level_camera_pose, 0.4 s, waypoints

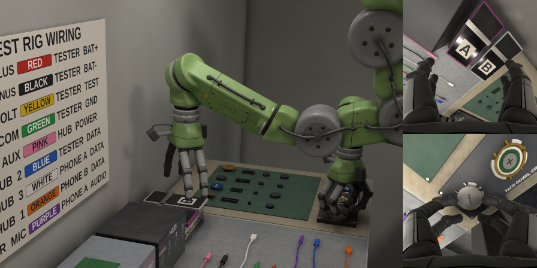R 367 586 1299, 0 100 0, 87 0 49, 38, tips 18 -27 131, 18 27 131, -18 21 129, -18 -21 129. L -27 480 1218, 0 100 1, -37 -1 93, 126, tips 18 74 147, 18 -74 147, -18 -74 147, -18 74 147. Base. Camera 1412, 1 29 96, 100 -2 0
R592646575500600500587500549038t500500500i500500500m500500500r500500500 L493620554500600501463499593126t500500500i500500500m500500500r500500500 B500500500

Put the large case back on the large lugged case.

R588647575500600501593500464024t500505498i500494498r500499500 L493620555500600500464500593126
